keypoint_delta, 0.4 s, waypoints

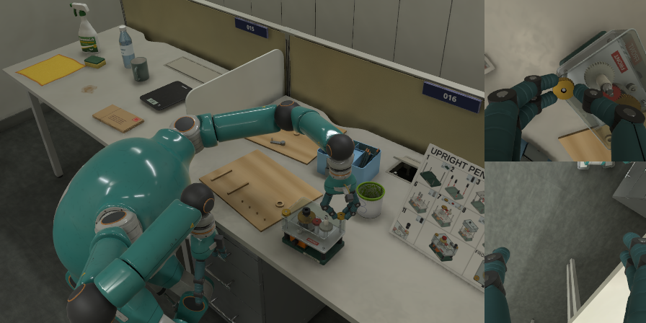R -146 970 874, 0 100 0, 28 0 96, 126, tips 0 -75 146, 12 74 147, -12 74 147. L 210 1062 1164, 4 100 0, -99 4 -14, 16, tips 0 17 145, 12 -16 146, -12 -16 146. Base. Camera 1196, -4 59 81, 100 7 0

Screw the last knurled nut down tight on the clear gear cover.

R500500500 L502500505519500513478501472t500485494i500510496m500511496 B500500500
